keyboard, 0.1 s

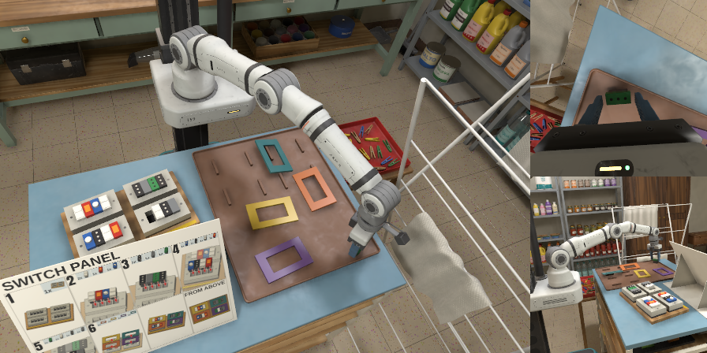R 356 886 417, 8 99 -6, -64 0 -77, 58. Base. Camera 1779, 8 81 58, 99 -10 0

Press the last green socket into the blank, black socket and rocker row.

> x23
